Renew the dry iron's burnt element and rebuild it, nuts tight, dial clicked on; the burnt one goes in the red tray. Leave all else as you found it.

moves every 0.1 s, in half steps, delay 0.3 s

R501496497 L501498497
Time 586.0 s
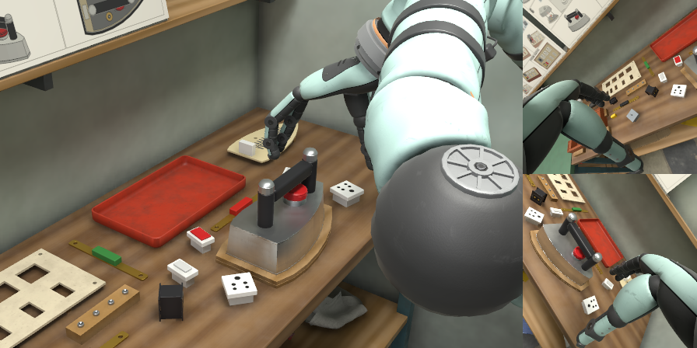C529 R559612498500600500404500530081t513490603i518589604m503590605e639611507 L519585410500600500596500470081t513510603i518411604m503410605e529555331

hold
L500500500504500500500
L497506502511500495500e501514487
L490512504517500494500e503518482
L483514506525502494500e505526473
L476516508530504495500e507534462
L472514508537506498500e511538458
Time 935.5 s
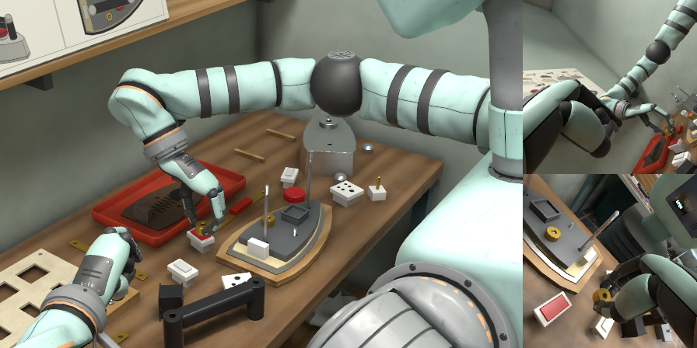C529 R484638472499600500592501460015t513527604i520554605m505553605e533591489 L467624419518553583489585449000t518463567i515461604m505463562e466610300

R541448512501394497500t501514496i499491498m500494498
R538464512501392497500i499491497
R536474513501392497500
R538482512502392499500e546454521
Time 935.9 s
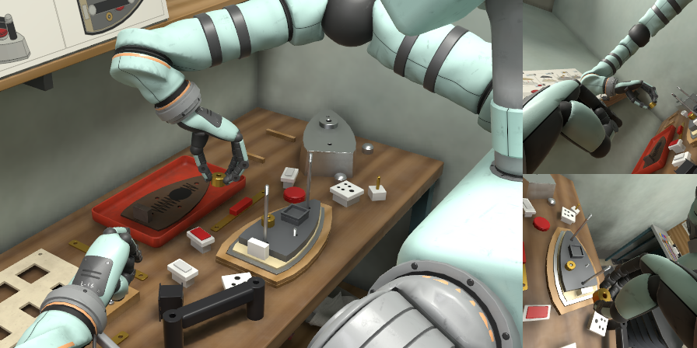C529 R490625473499600500597501524014t513527604i520554605m505553604e536565486 L467624418518552583489585449000t518463567i515461604m505463562e466610300

R538488512502394499500e555470534
R538492512500394500500e563478540
R537496510499394498500
R537500510499394498500
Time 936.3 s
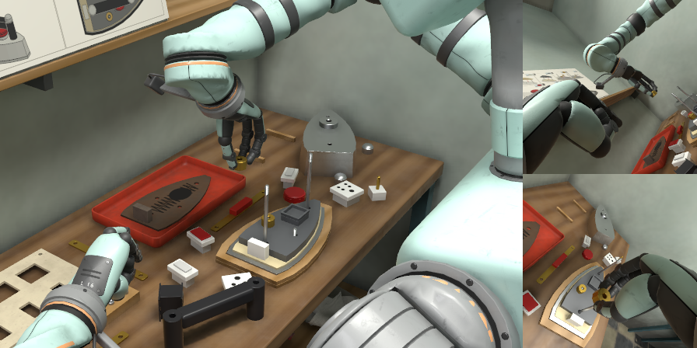C529 R498621476499600501548500587014t513527604i520553605m505553604e547555491 L467624418518553583489585449000t518463567i515461604m505463562e466610300

R537504510500394500500
R537508510500394500500
R538516512500396500500
R536524513497396499500
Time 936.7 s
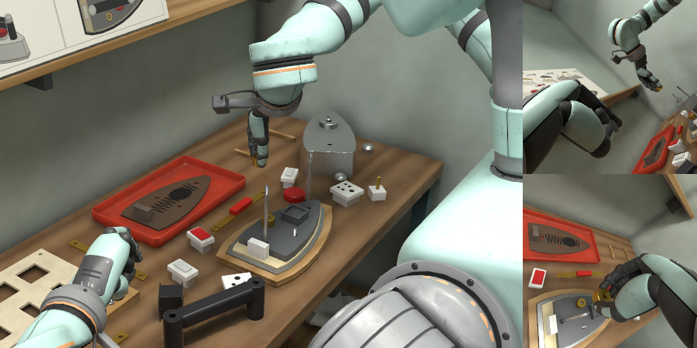C529 R505622478500600500469500595014t513527604i520553605m505553604e566552501 L467624418518553583489585449000t518463567i515461604m505463562e466610300

R536536513497394499500
R535550511498398501500
R530572510498414501500
R523586509498432501500
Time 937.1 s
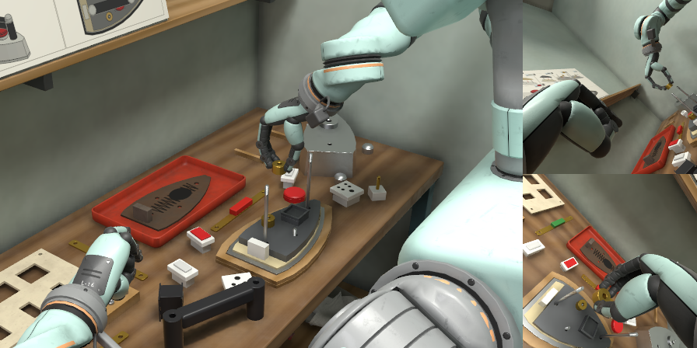C529 R513627480501600501410500543014t513526604i520553605m505553604e593561511 L467624418518553583489585449000t518463567i515461604m505463562e466610300

R513576506497460499500
R507556503497484499500
R503530501
R503508501t501512496i499493498m500496499
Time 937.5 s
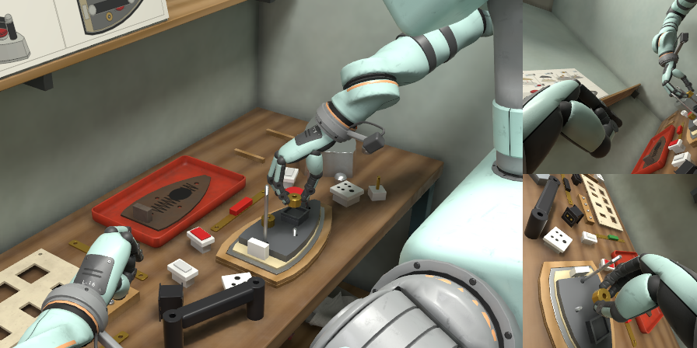C529 R518644482500600501400500492014t513526604i520553605m505553604e602570514 L467624419518553583489585449000t518463567i515461604m505463562e466610300

Rt501510497i499494498m501497499
hold
hold
hold
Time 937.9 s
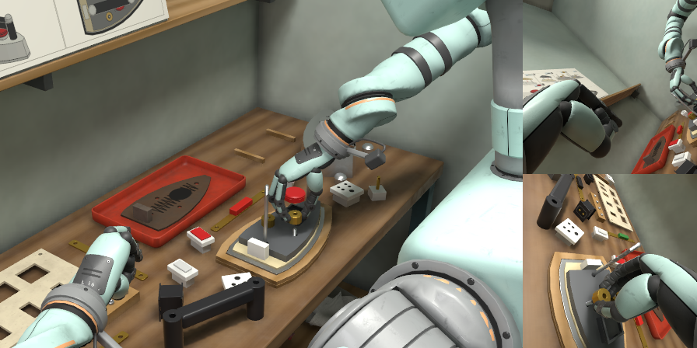C529 R518648482500600500400500490014t512526604i520553605m505553605e601572514 L467624418518553583489585449000t518463567i515461604m505463562e466610300

hold
R499498498
hold
hold
hold
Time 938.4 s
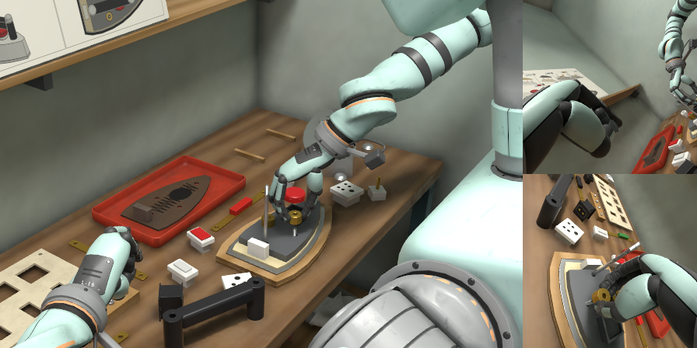C529 R518648482500600500400500491015t512526604i520554605m506553605e601572514 L467624419518553583489585449000t518463567i515461604m505463562e466610300

R504504500
R507510500
R506510501
R503508501
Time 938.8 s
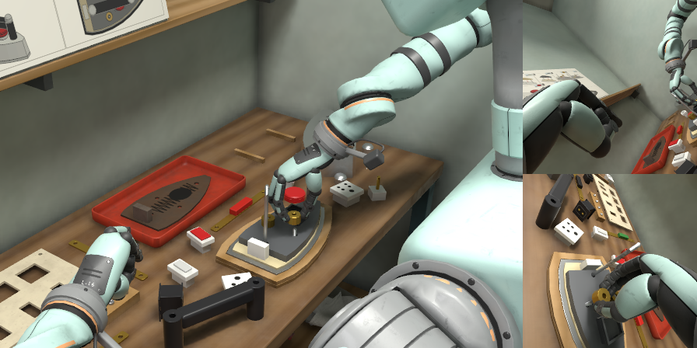C529 R518649482500600500400500491015t512526604i520554605m506553605e601572514 L467624418518553583489585449000t518463567i515461604m505463562e466610300

R502506499
R502504499
R502504499
R502504499
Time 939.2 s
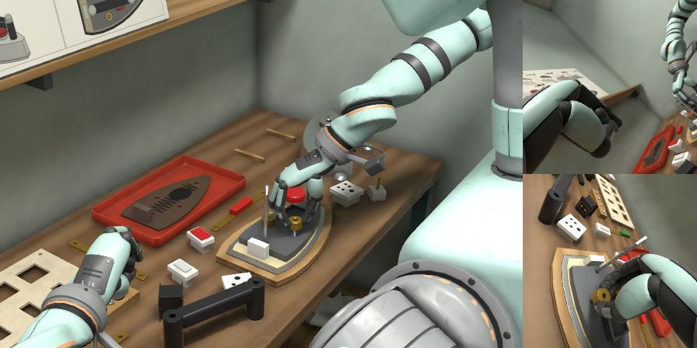C529 R518651482500600500400500491015t512526604i520554605m506553605e600574515 L467624419518553583489585449000t518463567i515461604m505463562e466610300

R502502499
hold
hold
Rt502510497
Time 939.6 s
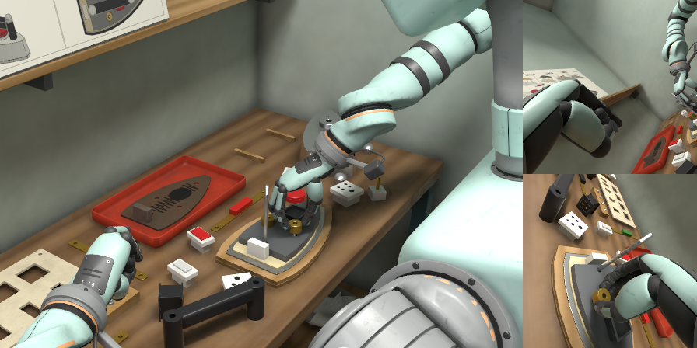C529 R518653482500600500400500491015t512526604i520554605m506553605e600574515 L467624418518553583489585449000t518463567i515461604m505463562e466610300

hold
hold
R503496498
hold
hold
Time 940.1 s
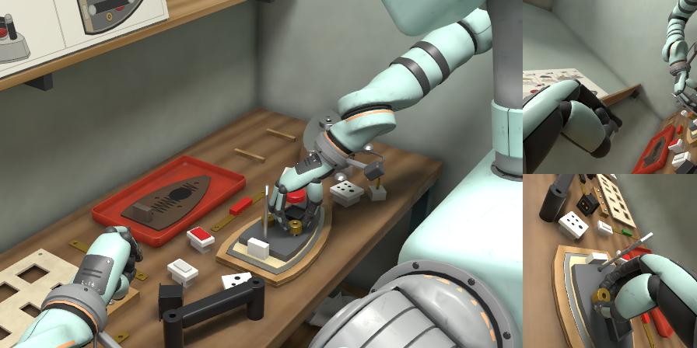C529 R518653482500600500400500491015t513526604i520554605m506553605e600574515 L467624418518553583489585449000t518463567i515461604m505463562e466610300

hold
R501502497500516500500
R500506496500536500500e479510504
R500504496502568499500
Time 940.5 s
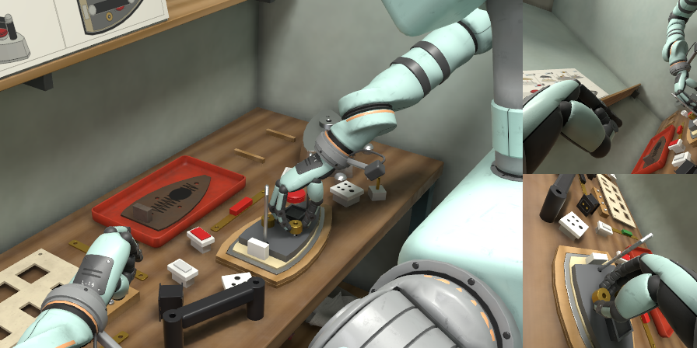C529 R518653482500600500400500491015t513526604i520554605m506553605e600574515 L467624418518553583489585449000t518463567i515461604m505463562e466610300

R500498496500590500500
R500498496499574503500t503512496i499493498m499495498
R499500491500542500500t504513496m499494498e427460489
R501498497502528499500e421420472
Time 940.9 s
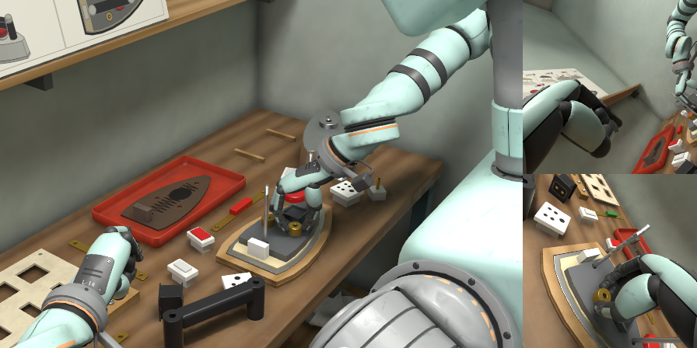C529 R518654482501600500407501536015t512526604i520553605m506553605e593578516 L467624418518553583489585449000t518463567i515461604m505463562e466610300

R501496502502526499500e443442477
R502498499502526499500
R502498499502526499500
R502498499500526500500e465492489
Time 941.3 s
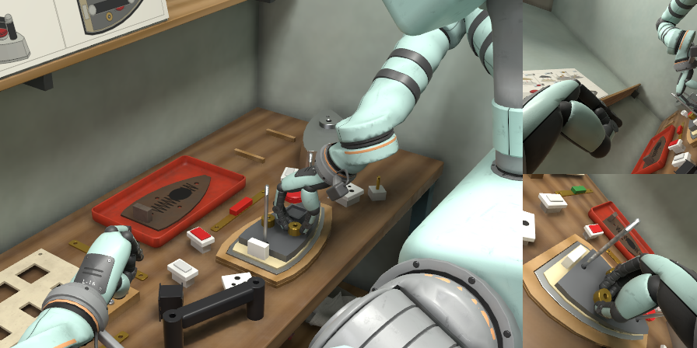C529 R518654482500600500420500560014t513526604i520553605m505553605e580568513 L467624418518553583489585449000t518463567i515461604m505463562e466610300

R502498499500526500500
R502498499500536500500
R500498500500568500500
R500498500502598499500
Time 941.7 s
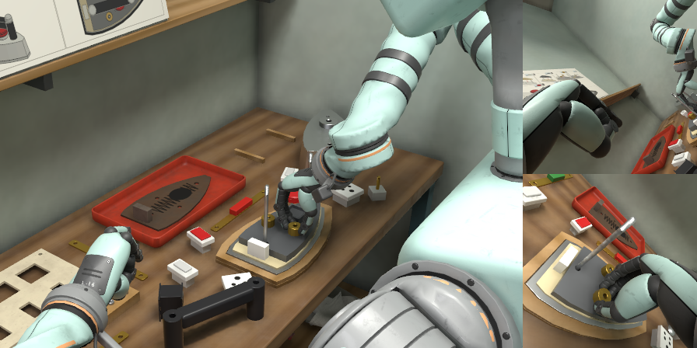C529 R518654482500600500433500574014t513526604i520553605m505553605e573566511 L467624418518553583489585449000t518463567i515461604m505463562e466611300

R499498498502612499500
R502500499500614500500
R503500501500612500500
R503498501500612500500
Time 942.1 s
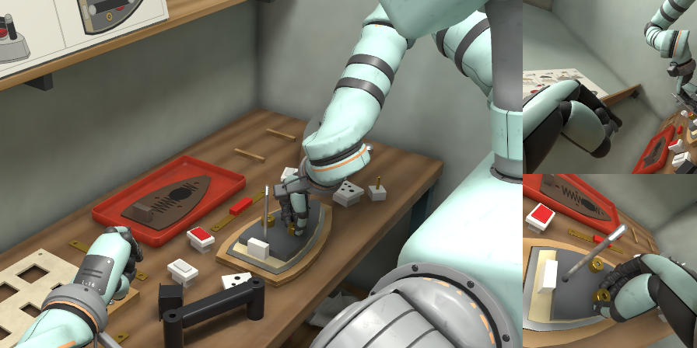C529 R518653482500600500492500600014t513526604i520553605m505552605e558569506 L467624418518553583489585449000t518463567i515461604m505463562e466610300

R503498501500614500500
R503500501500614500500
R503500501500612500500t501513496m500497499
R503498501500612500500
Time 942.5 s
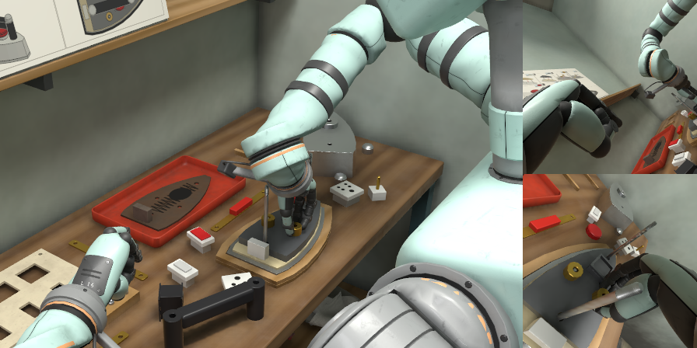C529 R518654482500600500570500572014t514526604i520553605m505552604e552576504 L467624418518553583489585449000t518463567i515461604m505463562e466610300

R503498501498612501500
R504500502497614499500t500513496i499494498m500496498
R506500501499614498500
R504500500500612500500e567572524
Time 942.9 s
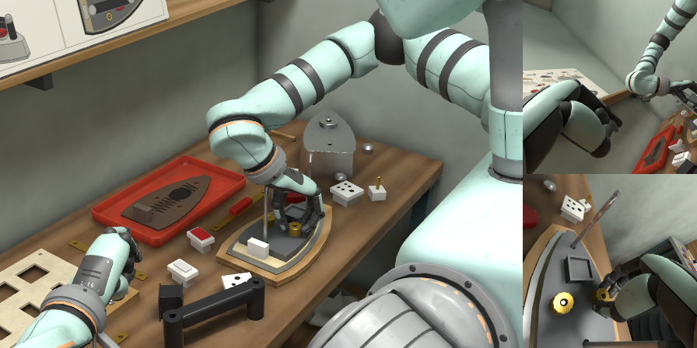C529 R517654481499600500599501485014t514526604i520553605m505552605e556587508 L467624418518553583489585449000t518463567i515461604m505463562e466610300

R504498500498612501500
R504500500498614501500
R504500500498614501500
R504496500498614501500
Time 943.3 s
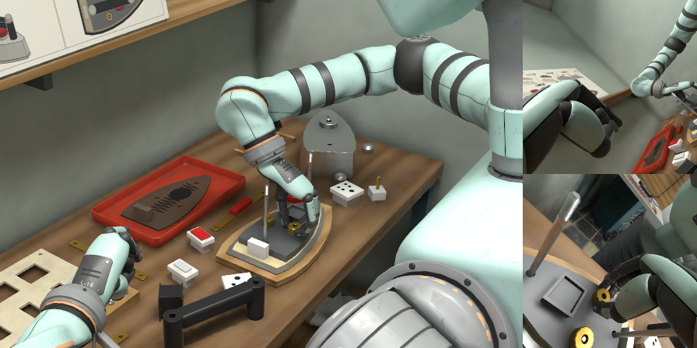C529 R518654482500600501563501422014t512525604i520552604m505552604e571601514 L467624418518553583489585449000t518463567i515461604m505463562e466610300

R504492500498614501500t504514496i499496499
R503490498498600501500
R503490498497556502500
hold
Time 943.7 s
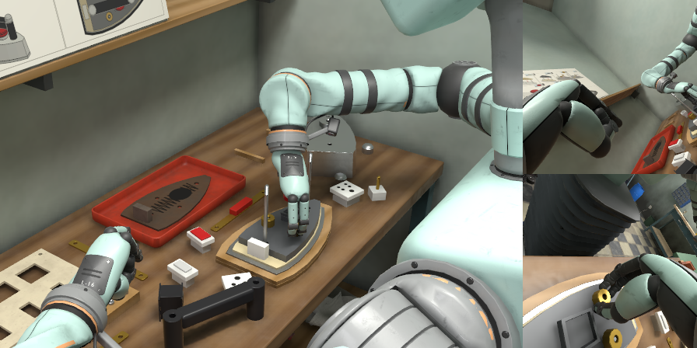C529 R518654482500600501482501402014t511525604i520552605m505552604e591611516 L467624419518553583489585449000t518463567i515461604m505463562e466610300

R502492496498502501500
hold
R502490496500496500500t503509498i499496499m500496499
R502490496500482500500t501502500i500499500m500499500
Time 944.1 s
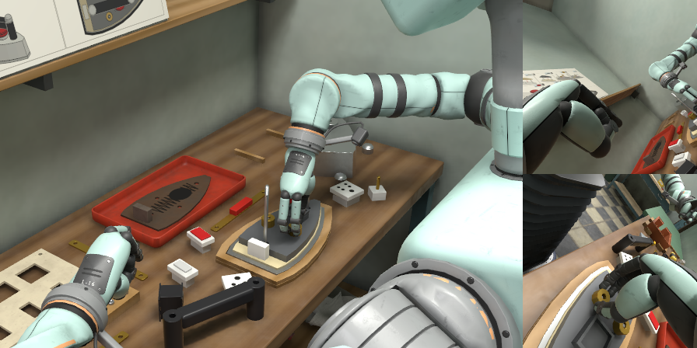C529 R518653482500600500459500409015t512526604i520553605m505553605e597612515 L467624419518553583489585449000t518463567i515461604m505463562e466610300

R502488496501460502500t500499500i500501500m500501500
R502486496501426502500t500499500i500502500m500502500
R502486499500398500500t500499500i500502500m500502500
R500492500500388500500t500498500m500502500
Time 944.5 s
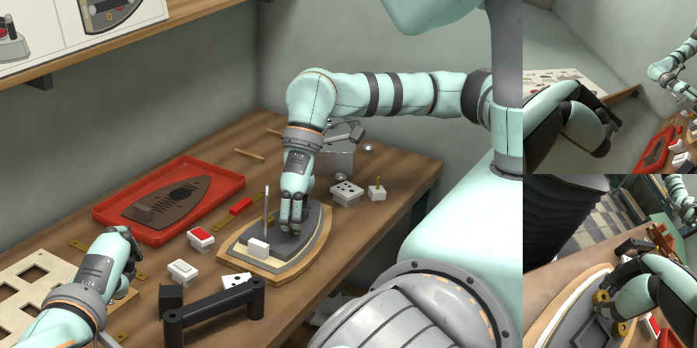C529 R518653482500600500473500404017t512524605i520554605m505554605e593611516 L467624419518553583489585449000t518463567i515461604m505463562e466610300

R499496498502388499500i500501500m500502500
R499496498502388499500i500501500
R502496499502388499500i500501500
R502496499502388499500i500501500
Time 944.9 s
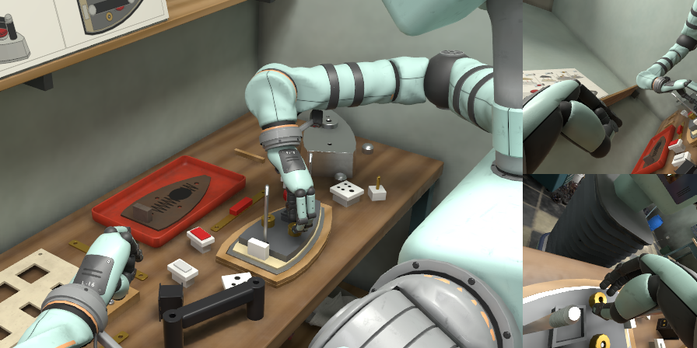C529 R518652482500600500550500413020t512523605i520555605m505556605e575602515 L467624419518553583489585449000t518463567i515461604m505463562e466610300

R502496499503388501500
R502496499501388502500
R503496501500386500500
R503498501502386499500
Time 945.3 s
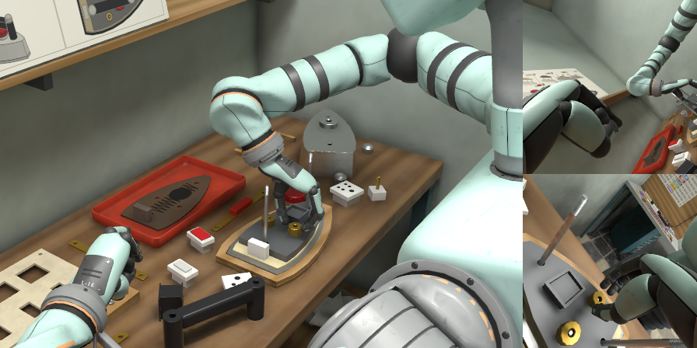C529 R518651481500600500598500480022t512522605i520556605m505557605e559589510 L467624418518553583489585449000t518463567i515461604m505463562e466610300

R502498499503388501500
R503498501501390502500
R503496501500390500500e510464496
R503496501500390500500
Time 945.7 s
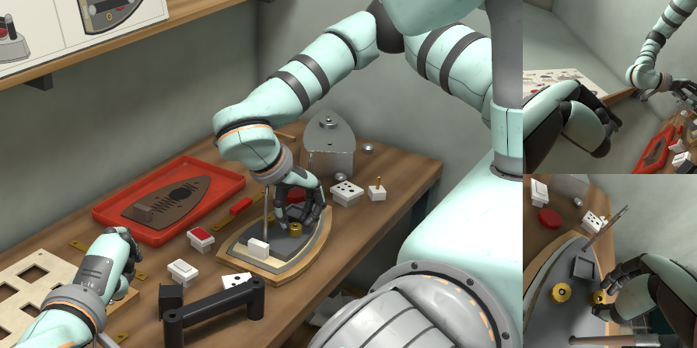C529 R518652482500600500579500561022t512522605i520557605m505557605e552576504 L467624418518553583489585449000t518463567i515461604m505463562e466610300

R503498501500390500500
R502498499500390500500
R503498498500390500500
R503498501498390501500
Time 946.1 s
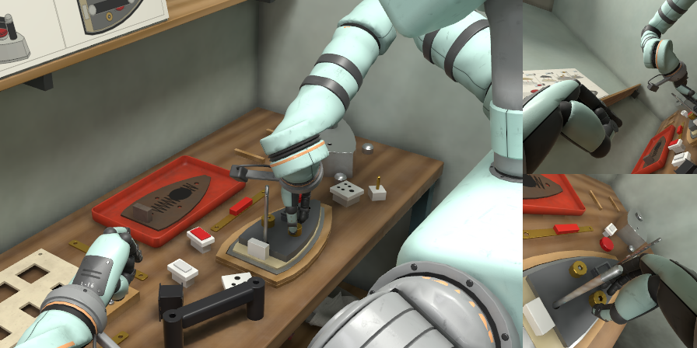C529 R518652482500600500506500600022t512522605i520557605m505557605e557568505 L467624418518553583489585449000t518463567i515461604m505463562e466610300

R503498501498390501500
R503498501498390501500
R503500501498390501500e618518525
R504506502498390501500e601528517
